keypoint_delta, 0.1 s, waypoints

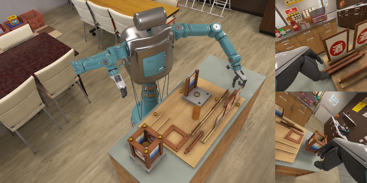R -181 945 884, 0 100 0, 42 0 -91, 19, tips 15 30 125, 21 64 126, 4 64 125. L 660 1226 1133, -25 92 -28, -75 0 66, 20, tips 15 -22 125, 16 -71 126, 6 -44 74. Base. Camera 2101, -7 73 68, 100 10 0

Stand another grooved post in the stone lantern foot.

R500500500499500504503500496t500500500i499499500 L500534500t500500500i500500500m500500500 B500500500
